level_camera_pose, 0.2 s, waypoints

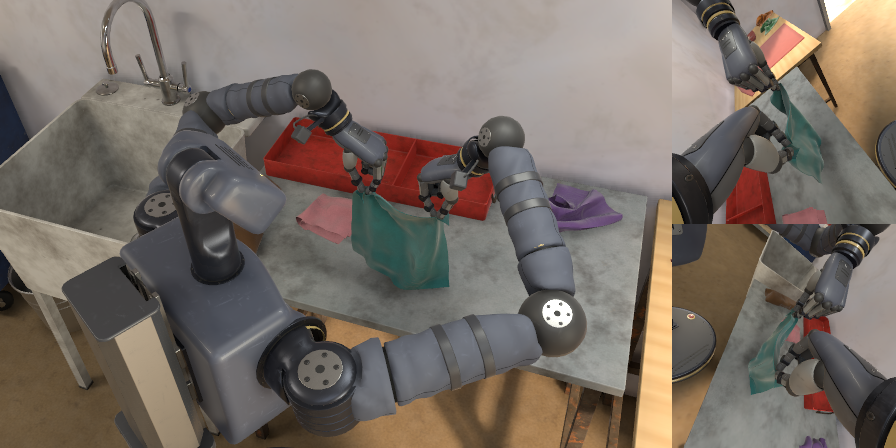R 136 876 959, 2 100 -1, -80 2 60, 0, tips 15 41 123, 19 54 124, 6 45 63, -10 43 56, -22 42 51. L 6 878 1038, -1 100 0, -93 -1 36, 0, tips 16 -39 123, 17 -54 124, 7 -45 63, -10 -43 56, -22 -42 51. Base. Camera 1141, -4 68 73, 100 6 0
R534719490502600499420502560000t500500500i500500500m500500500r500500500l500500500 L501719510499600500407499536000t500500500i500500500m500500500r500500500l500500500 B500500500

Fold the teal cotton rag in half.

R534719489t502515494i500485494l501500500 L501720509499600500406499535000t501485494i503514494l501501500
